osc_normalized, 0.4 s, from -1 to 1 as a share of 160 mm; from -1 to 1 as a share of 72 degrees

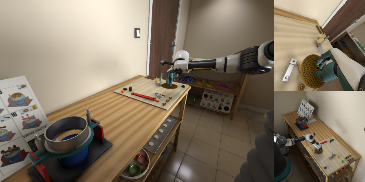R 364 -707 98, 0 -1 -100, 35 -93 1, 9, tips 15 33 124, 24 58 126, 6 56 125, -10 41 57, -22 41 51. Base. Camera 338 174 425, 26 -87 -41, -96 -29 2

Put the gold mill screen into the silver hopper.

[0.298, 0.477, 0.185, -0.004, 0.000, 0.207, 1.00, 0.000, 0.000, 0.000, 0.000, 0.000, 0.000, 0.000, 0.000, 0.000, 0.002, 0.011, -0.005, 0.000, 0.000, 0.000, 0.000, 0.000, 0.000]
